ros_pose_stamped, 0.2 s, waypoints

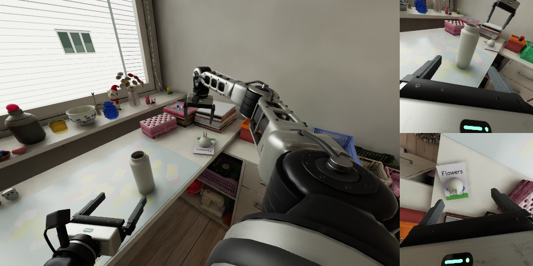R 473 -595 159, 10 2 -99, 83 56 9, 110. L 412 -157 110, 49 -85 -21, -87 -50 0, 110. Camera 92 -73 473, 50 -70 -51, -82 -58 0
right_pose: {position: {x: 0.4730, y: -0.5951, z: 0.1595}, orientation: {x: 0.470, y: 0.881, z: 0.032, w: 0.039}}
right_gripper: {position: 0.1095}
left_pose: {position: {x: 0.4119, y: -0.1567, z: 0.1101}, orientation: {x: 0.674, y: -0.388, z: 0.545, w: 0.314}}
left_gripper: {position: 0.1096}

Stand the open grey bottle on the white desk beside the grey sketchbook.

right_pose: {position: {x: 0.5069, y: -0.5219, z: 0.2095}, orientation: {x: 0.707, y: 0.687, z: 0.137, w: 0.102}}
left_pose: {position: {x: 0.4122, y: -0.1568, z: 0.1106}, orientation: {x: 0.673, y: -0.388, z: 0.545, w: 0.315}}
